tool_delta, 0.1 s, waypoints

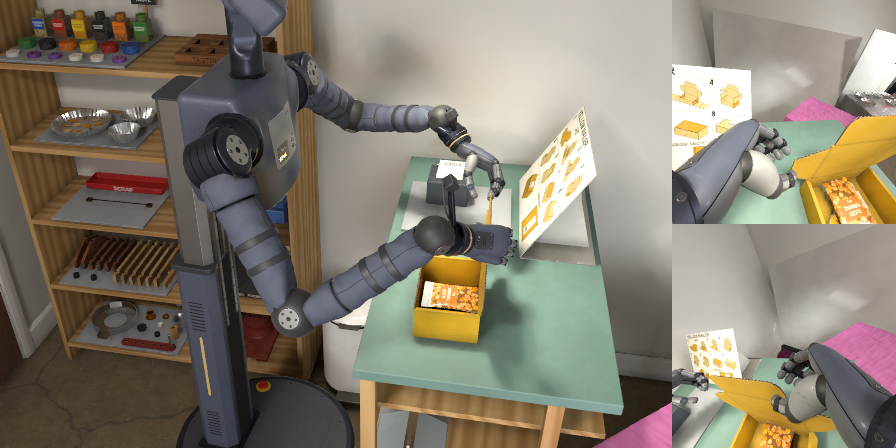R 298 827 1240, 16 57 81, 98 1 -20, 24, tips 15 27 124, 21 66 125, 4 66 125, -13 67 121, -28 69 109. L 339 894 1529, -9 71 -70, -99 0 12, 23, tips 15 -28 124, 21 -66 125, 4 -66 125, -12 -67 122, -27 -69 109. Base. Camera 1951, -1 54 84, 100 2 0

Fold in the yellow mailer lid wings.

R500501519501500500501t500500500i500500500m500500500r500500500l500500500 L499500500500500500501t500500500i500500500m500500500r500500500l500500500
